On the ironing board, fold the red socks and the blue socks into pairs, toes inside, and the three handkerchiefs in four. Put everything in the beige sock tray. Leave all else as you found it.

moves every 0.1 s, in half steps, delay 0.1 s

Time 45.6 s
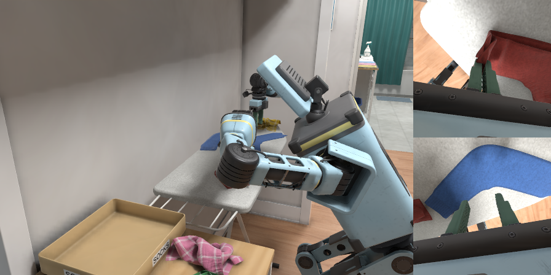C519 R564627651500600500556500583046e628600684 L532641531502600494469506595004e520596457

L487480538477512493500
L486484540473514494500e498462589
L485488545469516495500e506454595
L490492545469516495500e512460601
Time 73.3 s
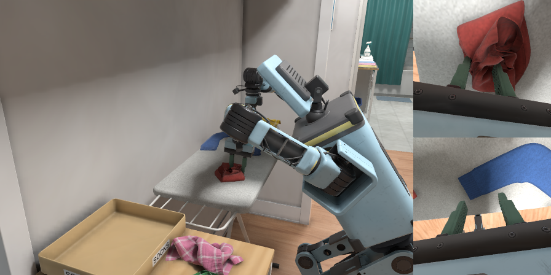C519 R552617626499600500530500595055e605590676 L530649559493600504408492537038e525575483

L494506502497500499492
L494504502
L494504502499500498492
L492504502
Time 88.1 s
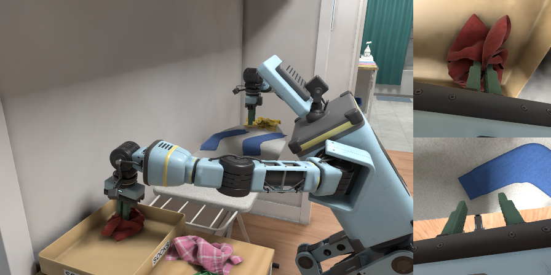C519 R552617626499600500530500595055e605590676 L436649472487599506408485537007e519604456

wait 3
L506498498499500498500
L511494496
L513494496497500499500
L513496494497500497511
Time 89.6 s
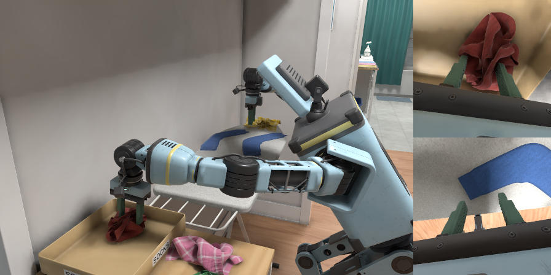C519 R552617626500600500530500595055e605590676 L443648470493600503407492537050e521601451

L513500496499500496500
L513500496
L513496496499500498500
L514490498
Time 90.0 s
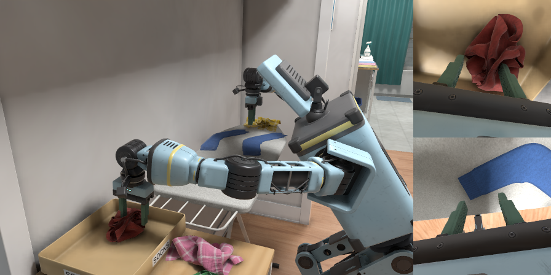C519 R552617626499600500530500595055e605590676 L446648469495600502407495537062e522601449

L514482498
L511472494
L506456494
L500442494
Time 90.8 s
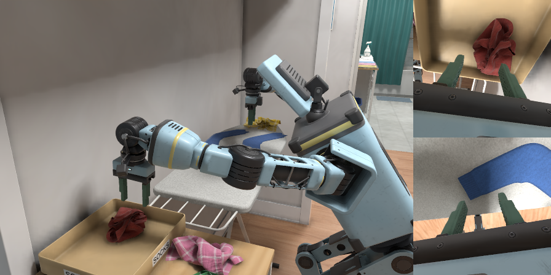C519 R552617626499600500530500595055e605590676 L448629466495600502407495537062e523595450

L498482494
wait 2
L500500500
hold
B500498500
B500495500
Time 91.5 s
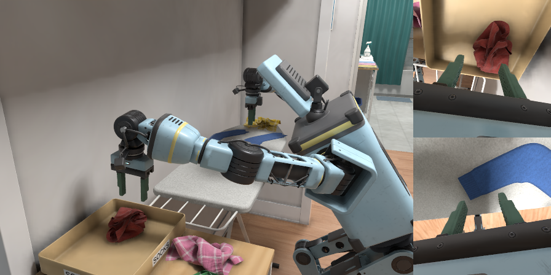C519 R552617626499600500530500595055e605590676 L447625465496600502407495537062e523592453

B499491500
B499486500
B499483500
B499480499
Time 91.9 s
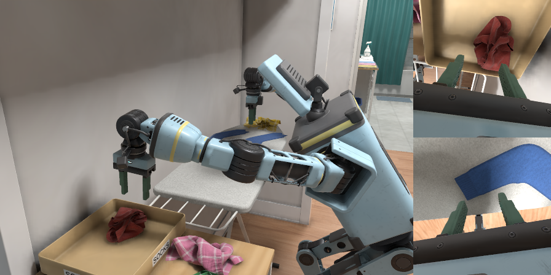C519 R554617629500600500530500595055e607590679 L449626468496600502407495537062e524592457

B499477499
B499474500
B498471500
B498468500
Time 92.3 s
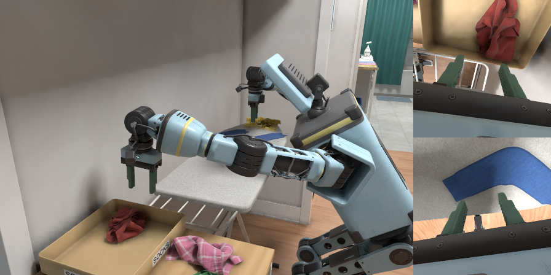C519 R557617639500600500530500595055e610590689 L452626478496600502407495537062e528592466

B498466499
B498465499
B498464499
B498463500
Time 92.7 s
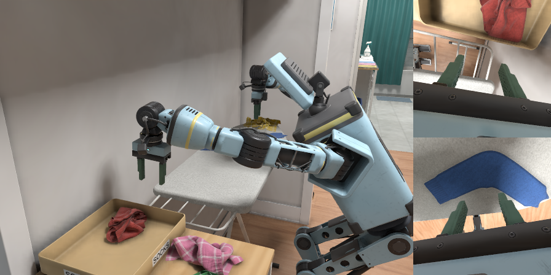C519 R563617653500600500531500595055e616590702 L458625492496600502407495538062e533592480

B498462500
B498462500
B498463499
B498464499
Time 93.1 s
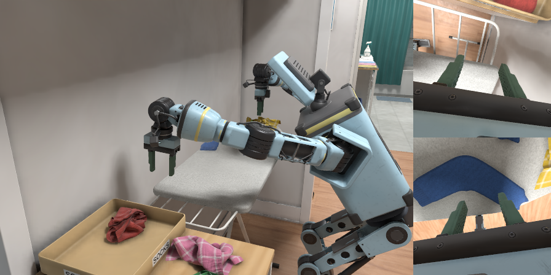C519 R569617669499600500531500595055e622590718 L464625508496600502407495538062e539592496

B498465499
B498466500
B499467500
B499470500
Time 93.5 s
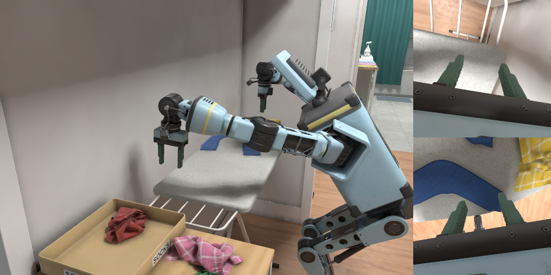C519 R576617683499600500531500595055e629590733 L469625523496600502408495538062e545592511

B498472499
B498475499
B499479500
B499482500
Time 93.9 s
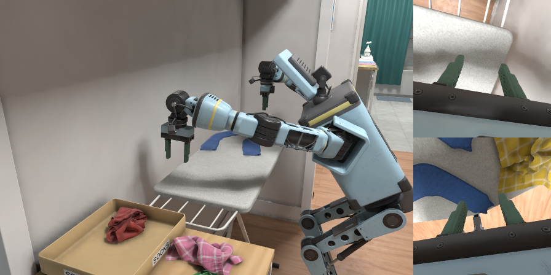C519 R580617695499600500531500595055e634590745 L474625535496600502408495538062e549592523

B499485500
B500488500
B500492500
hold
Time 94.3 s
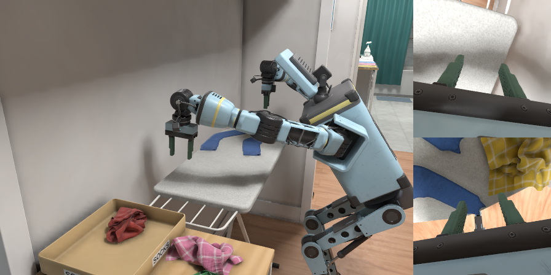C519 R583617701499600500531500595055e636590751 L476625541496600502408495538062e552592529

hold
L500500500
R496500499500502500500 L505500515500504500500
R489500499500506500500 L509500533500510500500
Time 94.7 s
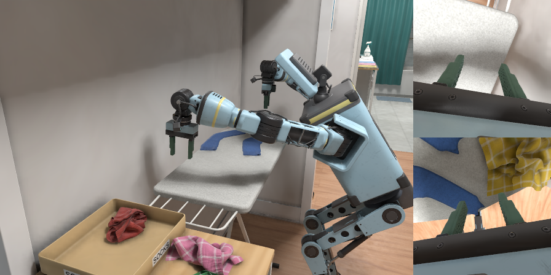C519 R583617702499600500531500595055e636590752 L477626542496600502408495538062e552592530

R484502497500508500500 L511500539500512500500
R484502497500508500500 L514502542499512498500
R482502498500508500500 L517502549499514498500
R480502496500510500500 L517500557500518500497
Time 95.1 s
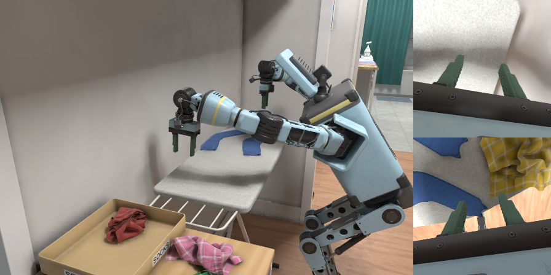C519 R580617702500600500536500593055e634590751 L479626550496600502411496545062e552593529

R475504496500512500500 L520500567500520500500
R473504494500514500500 L523502575499522498500e497494516
R470506493500516500500 L524502585499526498500e492492526
R468510494500518500500 L524502589500530500500e491496528
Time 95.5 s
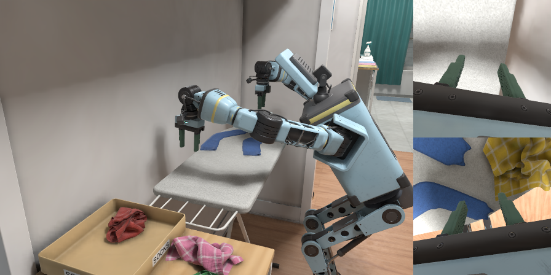C519 R575618701500600500544500590055e630589749 L484626565497600502419496558059e552592531

R464512493500520500500 L526506595500532500500e492496532
R461514492500520500500 L529508598497534499497
R461516492500522500500 L529508600497536499500
R462520494500524500497 L527510599499538498500
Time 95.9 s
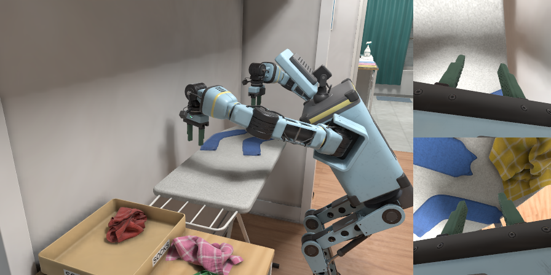C519 R568620699500600500555500583055e625589745 L489627583497600502433497574059e550591539

R463524491500522500500 L526512597499538498500
R464524493500522500500 L525514593499536498497e493498559
R465524495500522500500 L523514587500536500500
R468526494500522500500 L521514582500536500500
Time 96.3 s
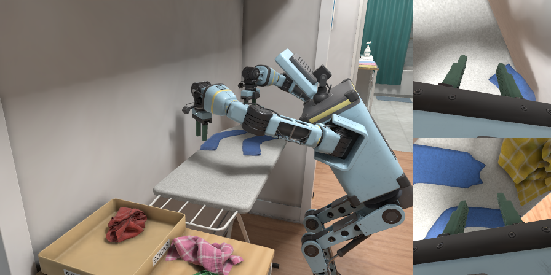C519 R559625698501600500571499571052e619590742 L495630607499600501460499592053e547592552

R470528493501520502500 L519516574499532498500
R473528494501518502500e485500488 L518516566497530499500
R475530496500516500500e489504491 L515522556498528501500
R478534497500514500500 L512528549501526502500
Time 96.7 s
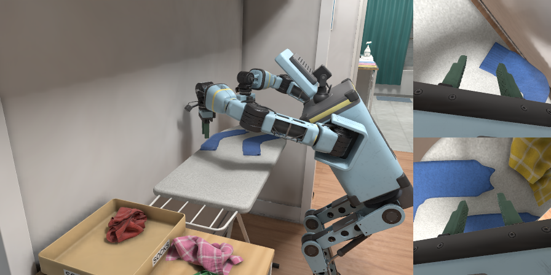C519 R552631697500600500581500559052e615591739 L500633624500600500485500599053e546593564

R482540498500512500500 L507536540502522499500
R486542496500512500500 L505542532500518500500
R489540498500510500500 L505540528500514500500
R489536499500508500500 L506536523500514500500
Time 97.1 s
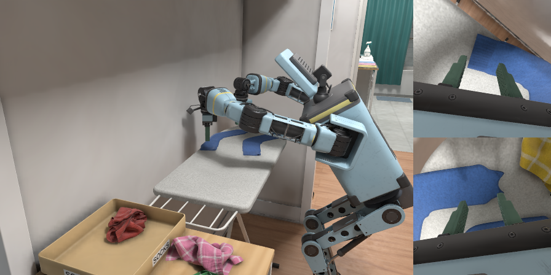C519 R548640696500600500586499550052e612595738 L502641633500600500502500600053e546597571

R491530499499506503500 L504530520500512500500e501510510
R493526498500504500500 L503526516500510500500e501506510
R496516499500504500500 L501514508
L501506502
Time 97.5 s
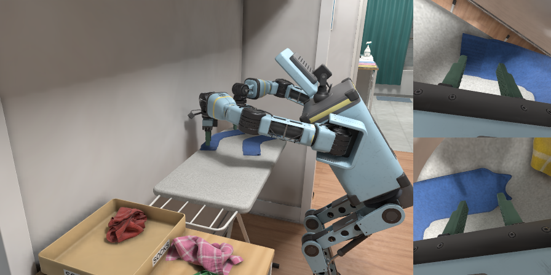C519 R546647696500600500589500546052e611598738 L503647638500600500511500599053e546600574

hold
hold
hold
hold
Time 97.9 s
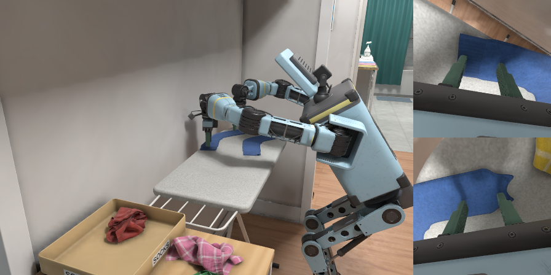C519 R546647696500600500589500545052e610599738 L503648638500600500512500599053e546600574

R500504500 L502504499
R500510500 L508510497
R500514500 L509514497
R500510500 L503510497
R500506500 L500506500
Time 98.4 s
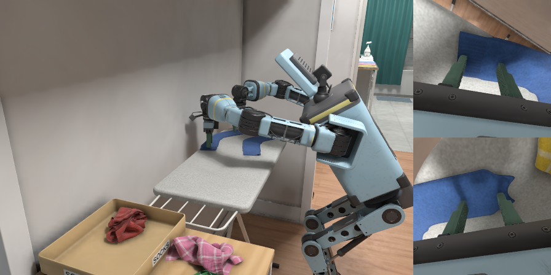C519 R546649696500600500589500545052e610599738 L504650637500600500512500599053e545601573

R500506500 L500506500
R500506500 L500508500
R500504500 L500506500
R500506500 L500506500
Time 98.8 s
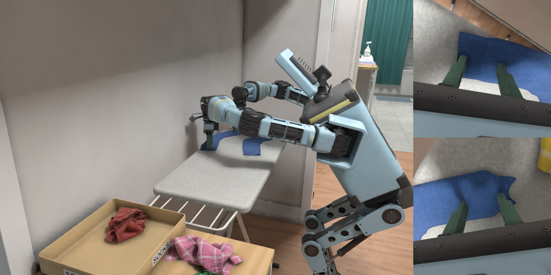C519 R546651696500600500589500545052e610600738 L504651637500600500512500599053e545602572

R500506500 L500506500500500500497
R500506500 L500506500500500500509
R500508500 L500506500
hold
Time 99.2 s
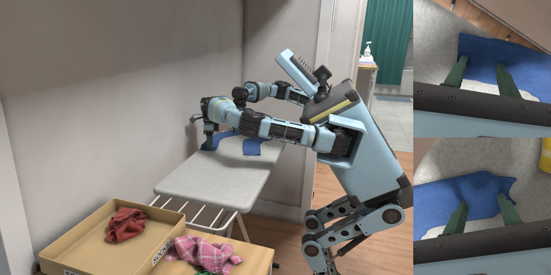C519 R546651696500600500589500545052e610600738 L504652637500600500512500599051e545602572

L500506500
hold
L500508500
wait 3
R500506500499500498493 L500508500500500500494
R497506499 L501506502
R495508497502500499493 L501506504501500497490
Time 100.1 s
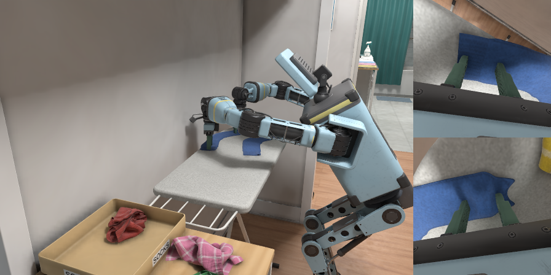C519 R546651696500600500589500545046e610601738 L504652637499600500512500599046e545602572

R495508497 L501506508
R495506497499500498493 L501506508500500500493
R492506496 L501506510
R493506498500500500494 L501506508502500499493
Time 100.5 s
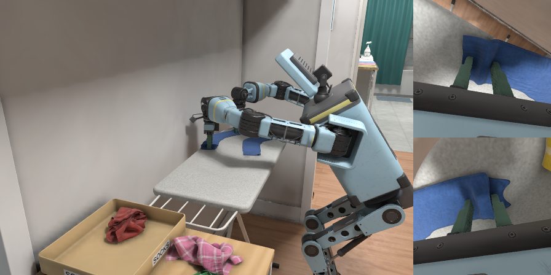C519 R545651695500600500589500545032e609601737 L504652638500600500512501599032e545602573

R492508496 L501506510
R493508498499500498493 L501506508500500500493
R492506496 L501508510
R493506498500500500493 L501506508500502500493
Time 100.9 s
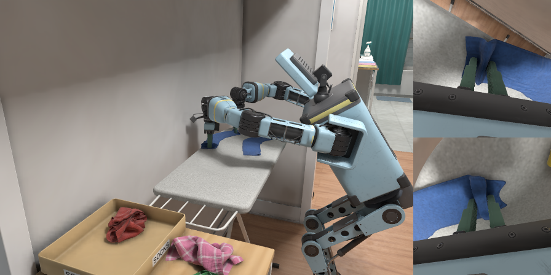C519 R543651694500600500589500545020e608601736 L505652640499600500512500599019e546603575

R492508496 L501506510
R493508498500500500495 L499506509501500497495
R493508498 L499506509
R493506498499500498495 L501506508500500500493
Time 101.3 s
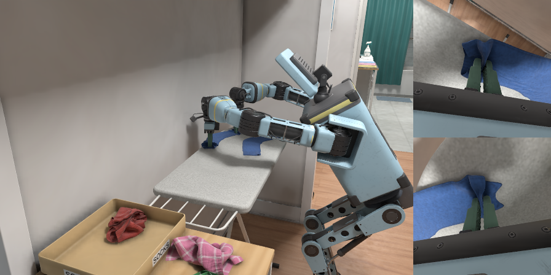C519 R542651694499600500589500545007e607601735 L505652641500600500512500599006e546603576

R491508497 L501506510
R492508496 L501508510
R493506498 L501508508
L500506506
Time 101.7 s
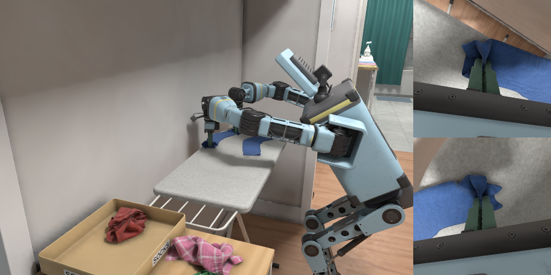C519 R541651693500600500589500545003e606601734 L505652643500600500512500599003e546603578

R497508499
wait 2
R497502499 L499502503
R497496499 L499496503
R500492500500498500500 L501490502
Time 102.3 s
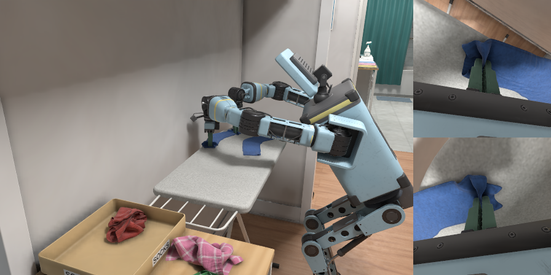C519 R541651693500600500589500545003e606601734 L505652643500600500512500599003e546603578

R502486499 L502486499
R502482499 L502482499
R502482499 L504482499
R504480499 L504480499
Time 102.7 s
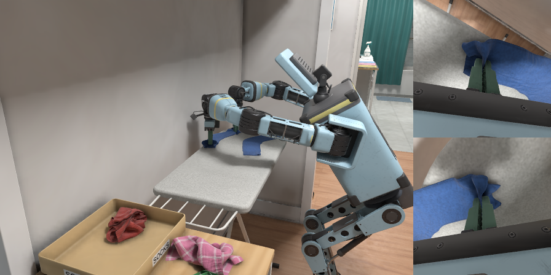C519 R541648693500600500589500546003e606600734 L505649643500600500512500599003e546601578

R506478498 L506478498
R508474497 L508474497
R508474499 L508474497
R510474499 L509474497
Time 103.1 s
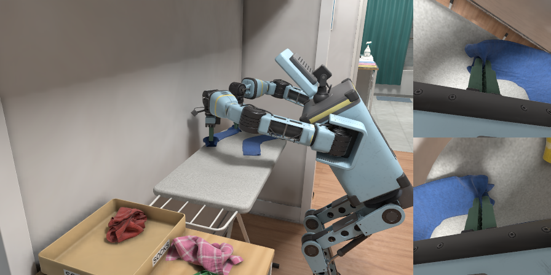C519 R542644692500600500589500546003e607597734 L506645643500600500512500599003e547599578

R513472496 L513474496
R517472494 L517472494
R521474493 L522472490
R528472490 L530474488
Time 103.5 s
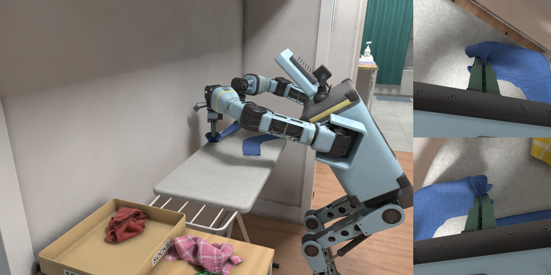C519 R545637692500600500589500546003e608595734 L509638642500600500512500599003e547596576

R536470488 L538474487e502480468
R544474487 L545472485e502478468
R550476485 L551474483501500497500e502480463
R553482482e523482513 L553482482
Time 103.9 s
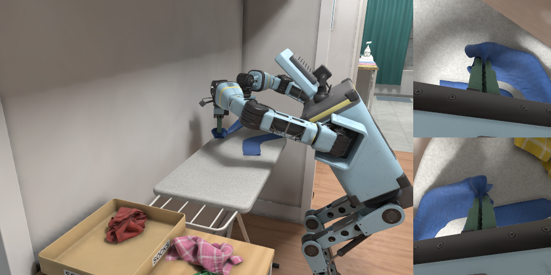C519 R553631689500600500589500546003e612591737 L517632639499600500512500599003e547592569

R553486482 L555488481
R553496482 L555496481
R553502482 L555504481
R554506484 L555508481
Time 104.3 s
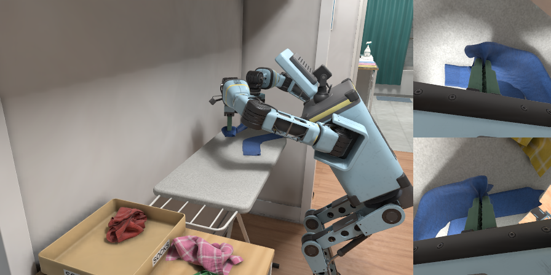C519 R565629685500600500589500546003e617589740 L529630635500600501512499599003e547590561

R552510485 L553510482
R548514486 L549514483
R542518486 L544518485
R536526488e511502509 L537526485
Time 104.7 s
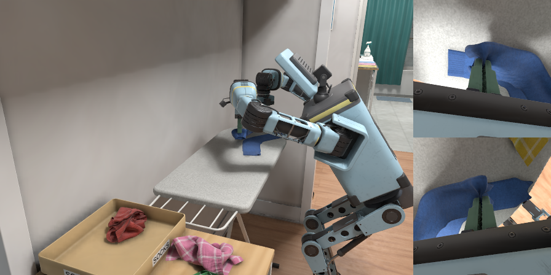C519 R576631681500600500589500546003e621589743 L541632631500600501512499599003e547590555

R533532491 L532534487
R530534494 L530536488
R530534494 L528534489
R530528494 L527528487e501502485
